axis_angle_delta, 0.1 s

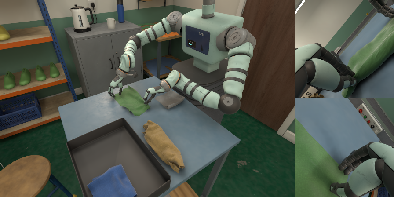R 604 -94 13, 1 0 -100, 100 7 1, 26, tips 12 20 104, 17 58 105, 3 59 105. L 506 79 26, 50 -1 -87, -86 7 -50, 0, tips 14 -33 105, 18 -43 106, 5 -41 104. Base. Camera 858 672 576, -41 -68 -60, -85 52 -1

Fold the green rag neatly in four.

right position: 0.0 0.0 -0.3; rotation: -0.11 0.99 0.10 0.3; gripper: 2.8; thumb: 0.0 0.0 0.0; index: 0.1 0.1 0.0; middle: 0.0 0.0 0.0
left position: 0.1 0.0 0.0; thumb: 0.2 -2.8 -1.4; index: -0.2 2.0 -1.0; middle: -0.1 0.7 -0.3
base: 0.0 0.0 0.0
